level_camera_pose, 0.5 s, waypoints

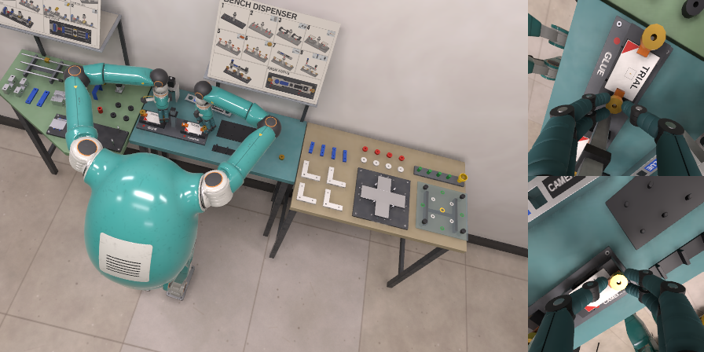R -46 1601 1105, 4 100 -4, 70 -5 -71, 23, tips 0 -20 145, 12 19 146, -12 20 146. L -224 1600 1142, 1 100 -5, -20 5 98, 15, tips 0 16 144, 12 -16 146, -12 -16 145. Base. Camera 2462, 12 87 48, 99 -13 0
R488900526504600496570495429023t500500500i500500500m500500500 L444900536501600495480505598015t500500500i500500500m500500500 B500500500

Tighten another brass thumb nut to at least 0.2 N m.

R488900525505600501595495529022i500498500 L445900535496600496578505563000t500490496i500508498m500508498
